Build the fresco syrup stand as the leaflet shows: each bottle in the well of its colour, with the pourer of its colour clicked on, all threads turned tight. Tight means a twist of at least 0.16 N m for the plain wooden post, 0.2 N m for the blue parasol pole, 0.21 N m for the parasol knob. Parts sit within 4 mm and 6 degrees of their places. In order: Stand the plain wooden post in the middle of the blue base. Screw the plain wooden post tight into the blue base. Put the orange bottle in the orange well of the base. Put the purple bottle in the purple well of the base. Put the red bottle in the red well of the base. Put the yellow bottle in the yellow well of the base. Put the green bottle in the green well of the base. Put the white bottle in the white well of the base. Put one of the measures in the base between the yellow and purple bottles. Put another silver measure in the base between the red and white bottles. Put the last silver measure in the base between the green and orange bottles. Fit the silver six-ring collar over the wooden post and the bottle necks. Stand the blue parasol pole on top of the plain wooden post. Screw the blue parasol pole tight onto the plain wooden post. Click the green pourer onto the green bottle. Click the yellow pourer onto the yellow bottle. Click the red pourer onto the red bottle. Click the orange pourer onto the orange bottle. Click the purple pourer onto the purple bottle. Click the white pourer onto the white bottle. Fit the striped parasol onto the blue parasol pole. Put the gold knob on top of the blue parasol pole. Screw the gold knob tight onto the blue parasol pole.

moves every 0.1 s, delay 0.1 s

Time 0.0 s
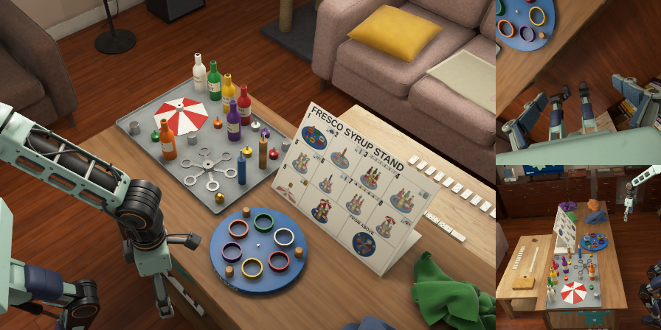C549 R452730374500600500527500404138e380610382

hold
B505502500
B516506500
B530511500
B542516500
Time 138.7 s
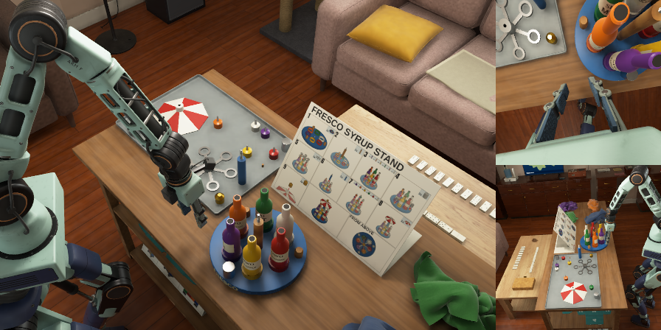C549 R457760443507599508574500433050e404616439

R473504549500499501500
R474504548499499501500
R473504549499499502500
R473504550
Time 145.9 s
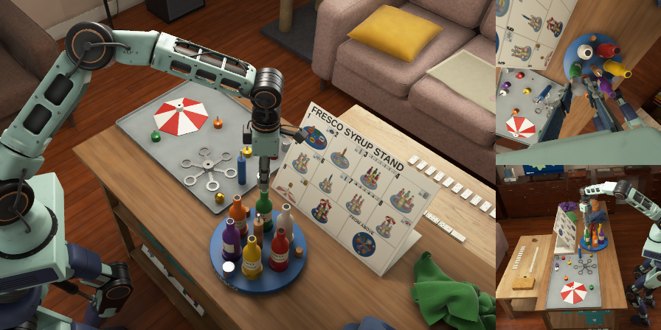C549 R508728444499600500497500400030e422636452

R539489464500510499500e534520476
R538496464500509499500e535523473
R533514469500508499500e531527476
R526532477500506499500e525529483
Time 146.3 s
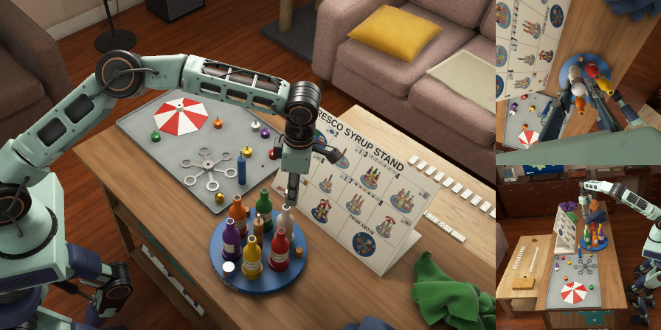C549 R527727427499600500481499402030e441649439

R515546488500503499500e516525494
R505553496500501499500e509520503
R500554500e507520508
R500553500
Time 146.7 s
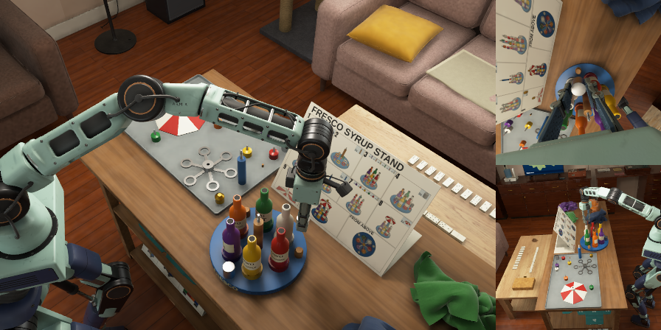C549 R530746424499600500478500402030e446657437

R501546501
R500538500
R500525500
R499516500
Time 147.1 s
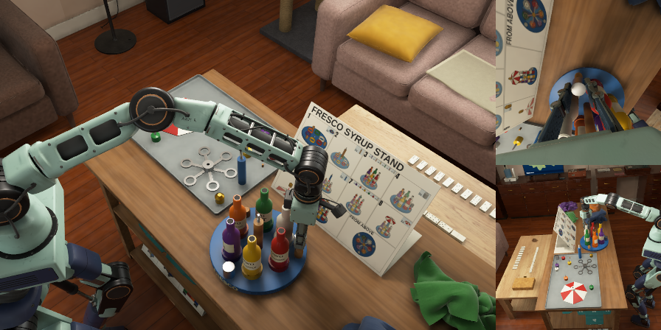C549 R531766424500600500478500402030e449667439

R500507501
R500502500
hold
hold
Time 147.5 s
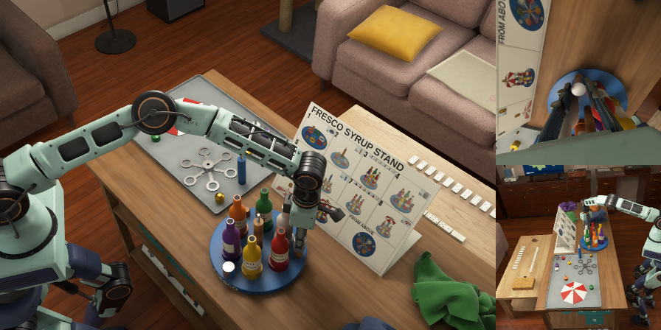C549 R530768424500600500478500402030e449668439

hold
R500502500
R500503499499500499500
R500505499
R500506500
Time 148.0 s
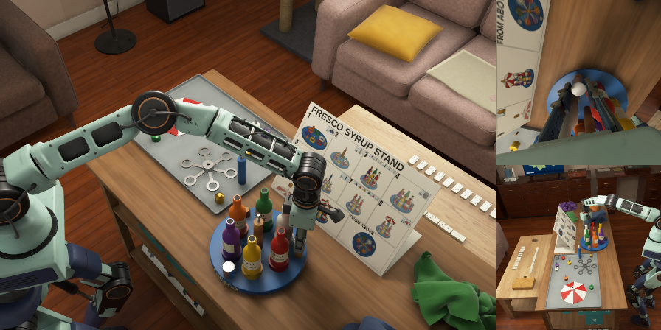C549 R530769424500600499478499402030e449668439

R500507500
R500507500
R500508500
R500510500
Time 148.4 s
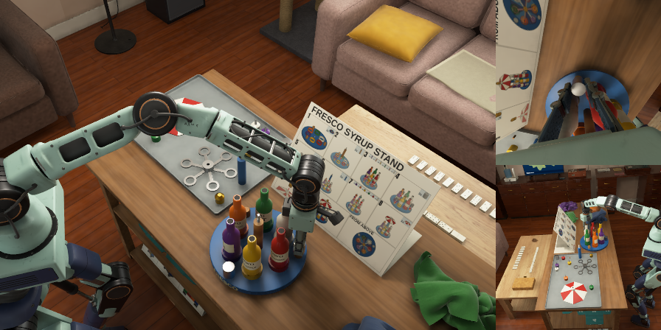C549 R530772424501600499478499402030e449670439

R500511500
R500510500
R500509500
R500507500
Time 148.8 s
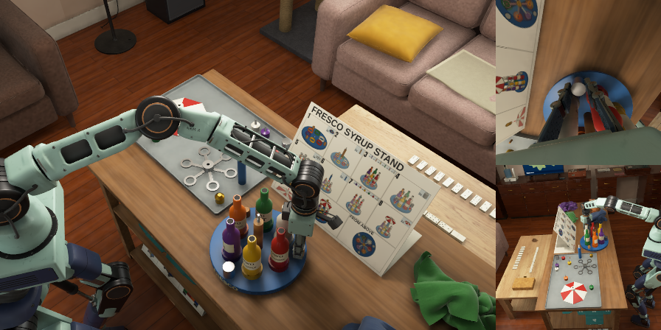C549 R530777424501600499478499402030e450673439

hold
hold
R500502500500500500519
hold
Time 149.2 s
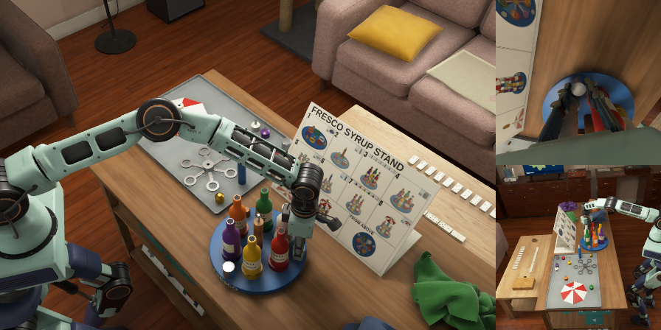C549 R530778423501600499478499402030e451673439

hold
hold
hold
hold
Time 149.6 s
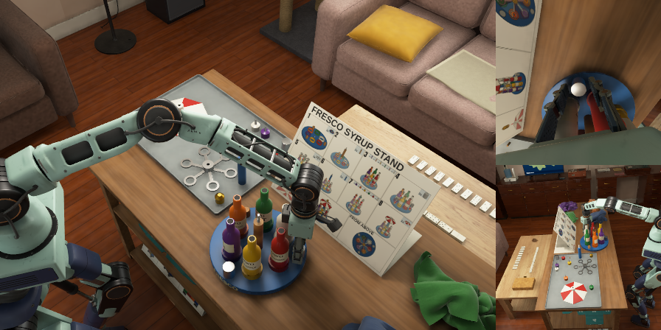C549 R530778423501600499478499402049e451673439

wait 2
R500489500
R500476500e496488503
R500462500e493481503
R499454500e492477502
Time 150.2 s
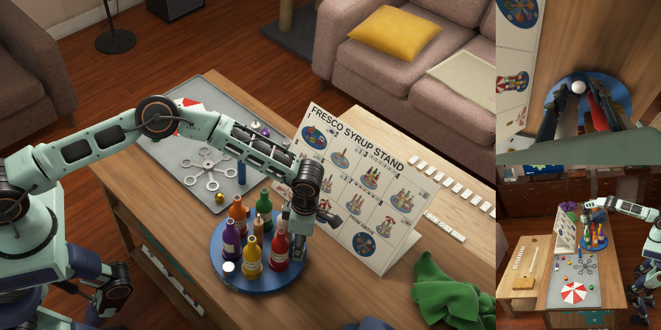C549 R531773423501600499478499402049e450670439

R500448500
R500447501
R499448505500499500500
R497451512500498499500
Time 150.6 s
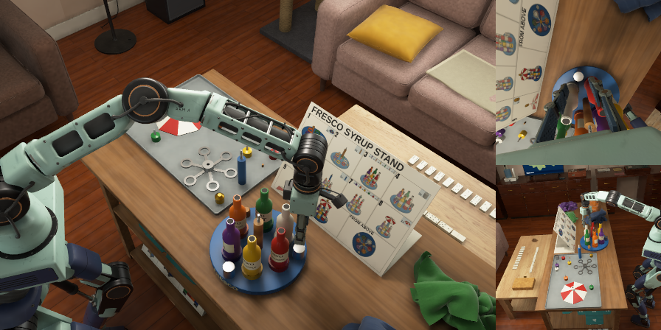C549 R530751424501600499478499402049e446660439

R493462527499496497500
R490476540499493495500e475480526
R488489550499491494500e472484531
R488497551499491494500e472488529
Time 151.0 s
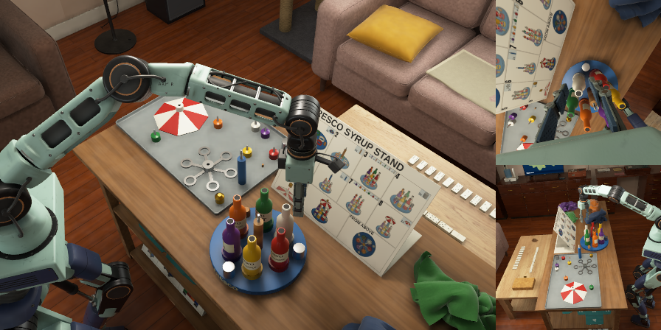C549 R528734435506600499485500401049e437649445

R488501551499491494500e473490526
R487502553500491493500e473491525
R487501552500491493500e474493522
R487501552500491493500e475495520
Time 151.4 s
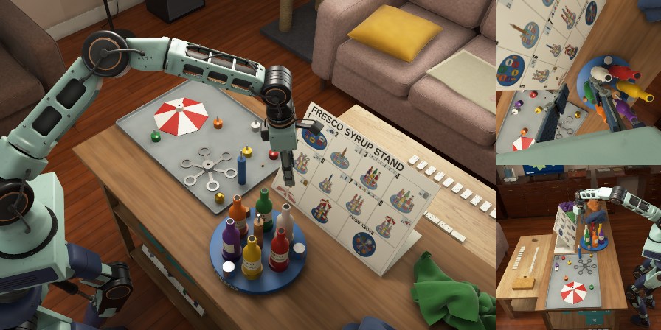C549 R522734457516599499499500400049e425644457

R487501553501491494500e476497518
R487501553501491494500
R488501552501491493500
R487502552501490493500
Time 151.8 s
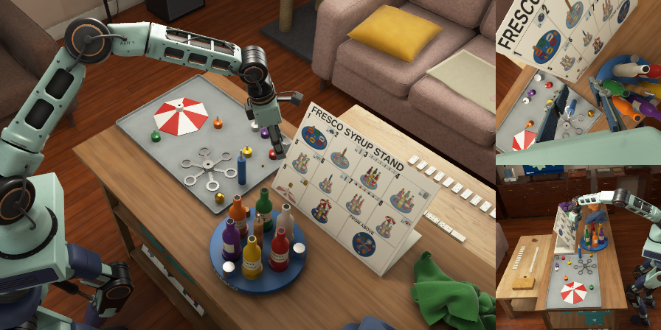C549 R515734483527596504514500401049e412642467

R487502551502491494500
R489503552502491494500e483506515
R492510551502491493500
R497519548502492494500
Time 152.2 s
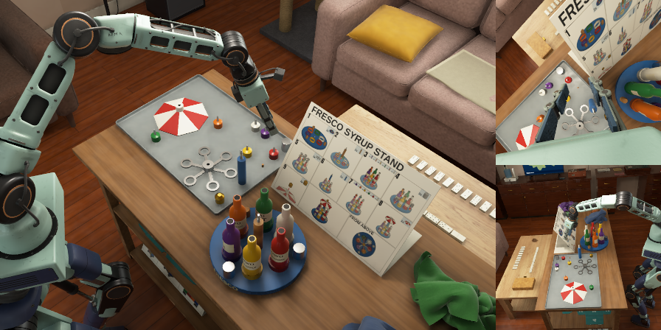C549 R510735503535593509526500404049e406644472

R506530535502495496500
R514540523501497498500
R519546514501498499500
R520547509
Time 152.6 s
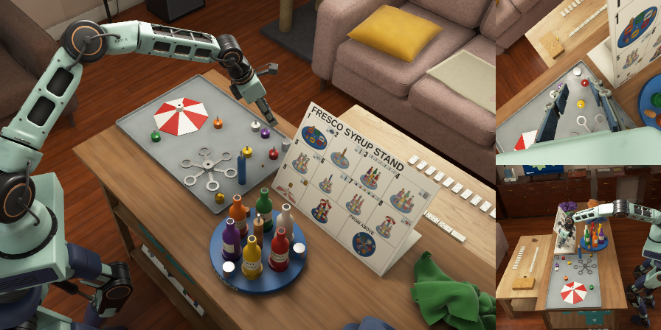C549 R512748520539591514534499406049e408655477

R518540505
R515532504e515531500
R511522503
R507515501
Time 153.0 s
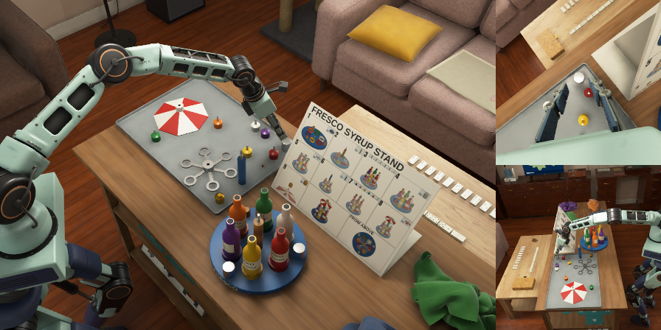C549 R520767523539591514535500406049e418673478

R503506500
hold
R500500500
hold
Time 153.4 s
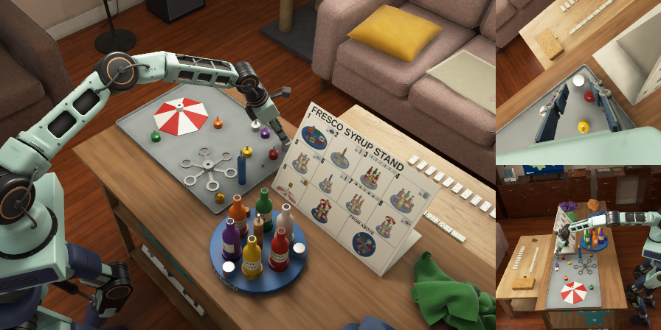C549 R521769523540591515535500406049e419674478

hold
hold
R505510501
R509519503
R510522504
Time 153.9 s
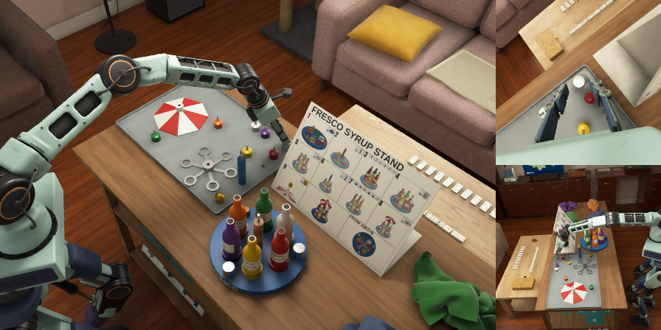C549 R522772524540591515535500406049e420676477

R508518504
R506515502
R504510501
R503505501
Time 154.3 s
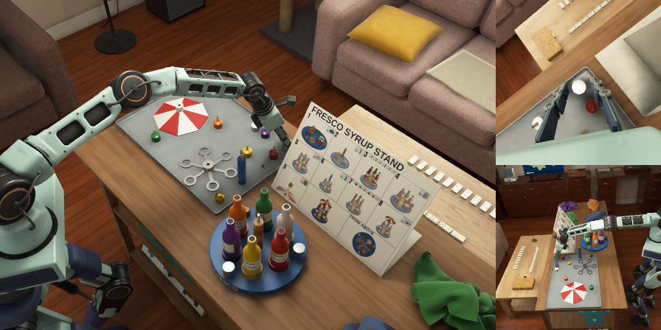C549 R526780525540591515535500406049e426687475

R501501501
hold
R500500500500500500460
R500500500500500500460
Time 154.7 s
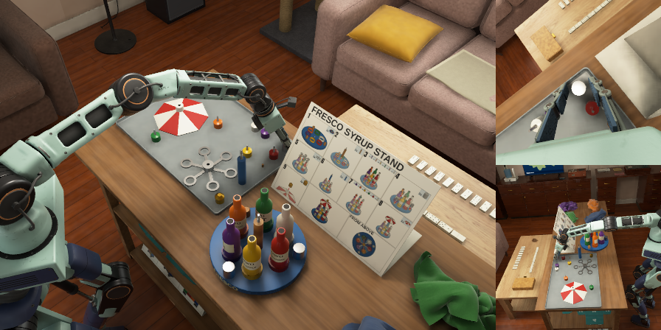C549 R526781525540591515535500406048e426688475

R500500500500500500460
R500500500500500500462
R500500500
hold
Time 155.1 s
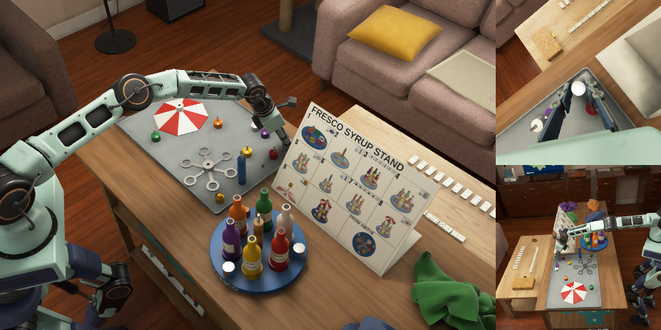C549 R526781525540591515535500406031e426688475

hold
hold
R499489499
R496477497
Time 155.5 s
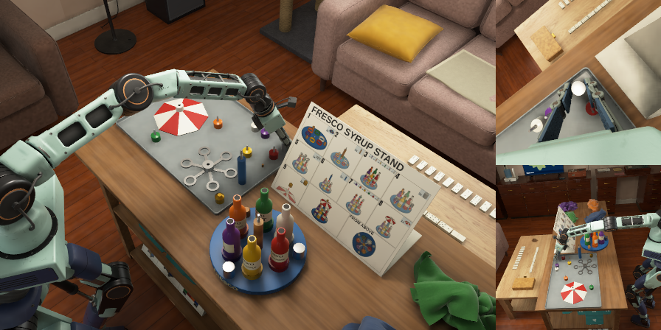C549 R526780525540591515535500406030e426688475

R489467491500502500500
R483465482500505501500
R481471476500511501500e472464510
R482482472499516501500
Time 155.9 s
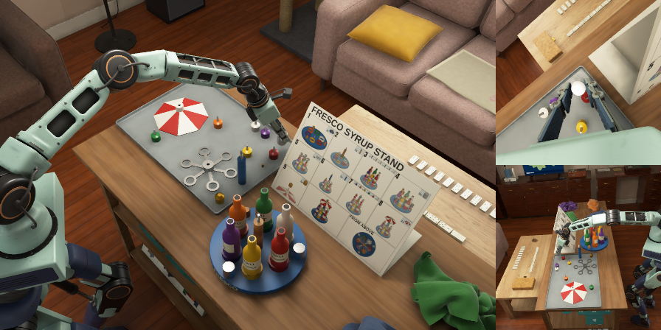C549 R521766520540590514530501405030e419672477

R485490472499518500500
R487492471499518500500
R488495472499518500500
R489497474499518501500
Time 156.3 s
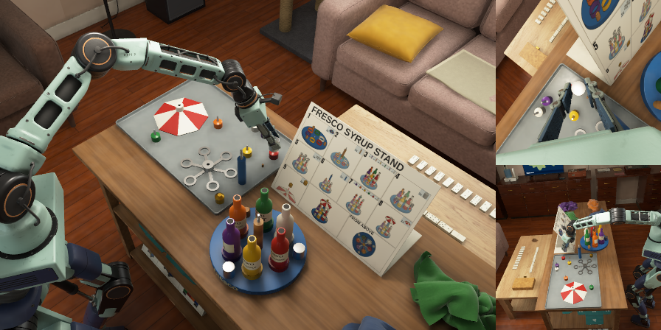C549 R514762507543590502504501400030e409664481

R489498474500518501500
R489498474500518500500
R489499475499518500500
R489500475499518500500
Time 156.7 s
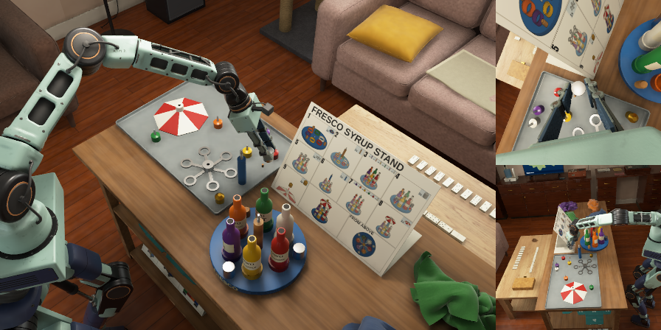C549 R509761494541591489474500403030e401664484

R490500474500518500500
R490500474500518500500
R490501475499518501500e494509505
R489502476499518501500e496511505
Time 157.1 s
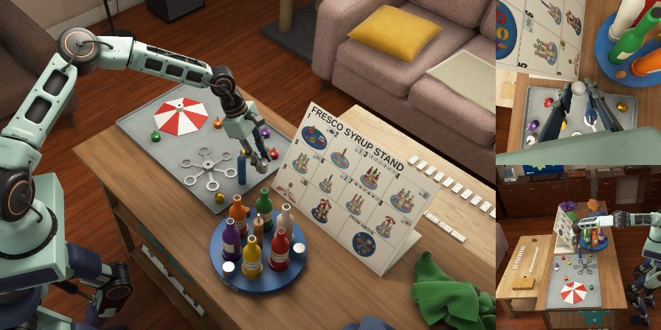C549 R505761484537591480451501413030e399665486

R490501476500518500500e498507503
R490501474500517500500e499505502
R490502474500517500500e500506502
R490503476500517500500
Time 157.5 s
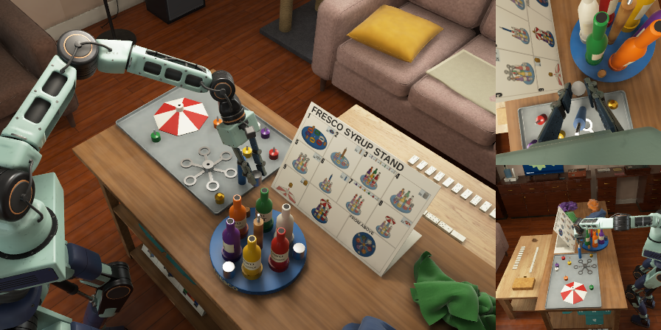C549 R501761473530591471430501429030e397668487

R489504476500518501500
R490504475499517501500
R491506477499516500500
R492508481500514500500
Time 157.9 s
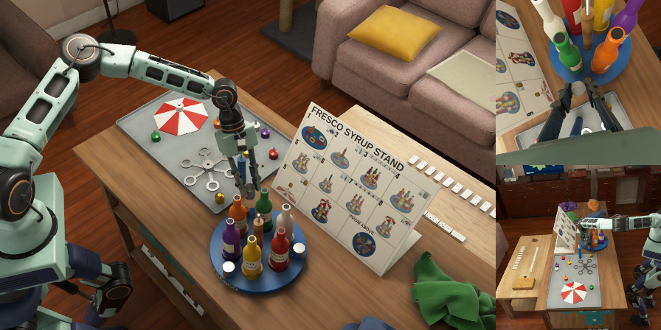C549 R496763462521591464414500449030e398670488

R494510486500510500500
R497510491500506500500
R498506496500503500500
R499502499
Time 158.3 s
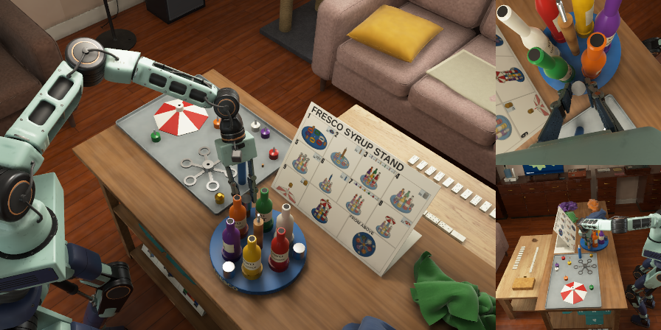C549 R494767457516591461408500462030e400673488

hold
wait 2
R501501500499500500500
R501504500
R500506500
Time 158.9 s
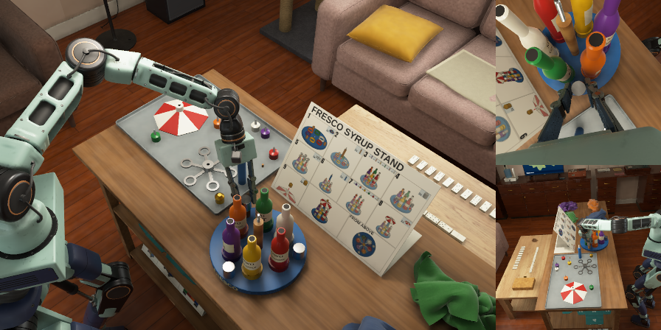C549 R494767457516591461408500462030e400674488

R500507500
R500507500
R500507500
R500508500
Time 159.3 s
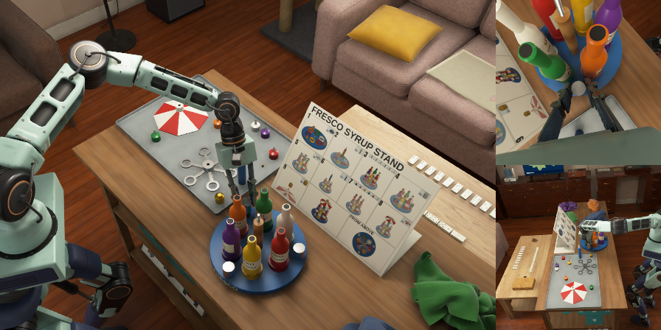C549 R494770457516590460408500462030e401676488

R500510500e501508501
R500511500e502509501
R500510500e501508501
R500508500
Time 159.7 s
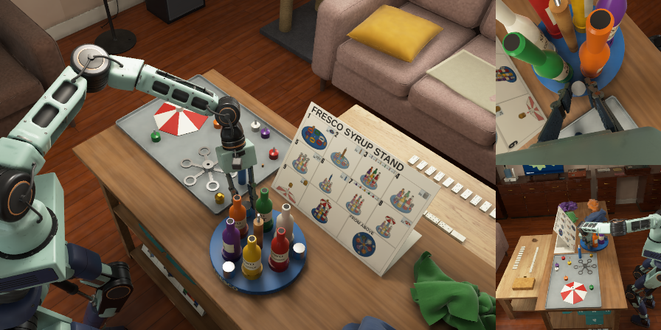C549 R494775457516590460408500462030e402680488

R500507500
hold
R500504500
hold
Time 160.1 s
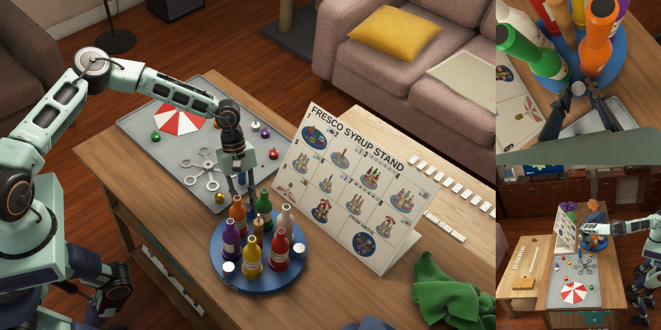C549 R494776457516590460408500462030e402680488

hold
R500504500500500500519
hold
hold
hold
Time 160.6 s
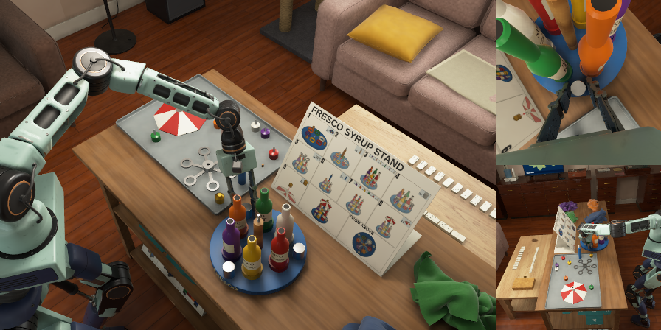C549 R494778457516590460408500462043e402681488

hold
hold
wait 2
R500489500
R498477500
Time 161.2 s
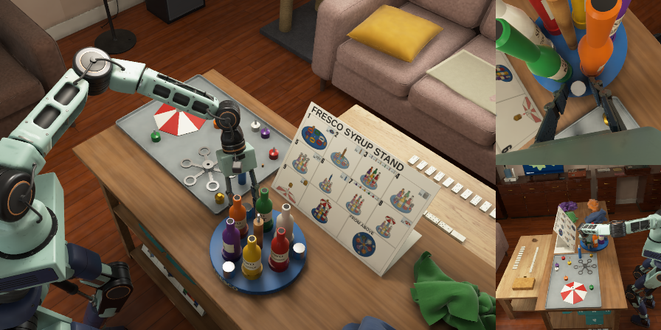C549 R494777457516590460408500462050e402681488

R490466499501499500500
R482464502502497501500
R478475515504492503500
R477492528506487504503e479476499
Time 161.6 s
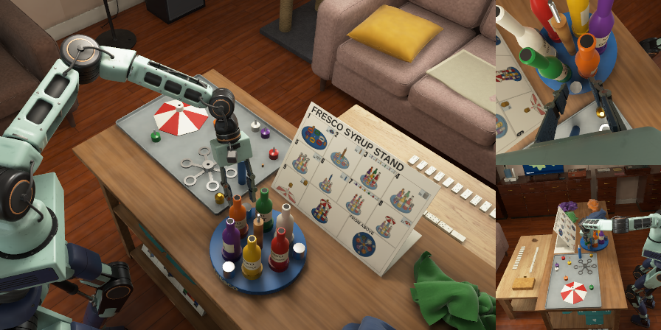C549 R490764457517591462408500460049e396670488

R478502535508485505500e482482499
R479505537508485505500e488482497
R481507538508485506500e494483495
R480508538508485507500
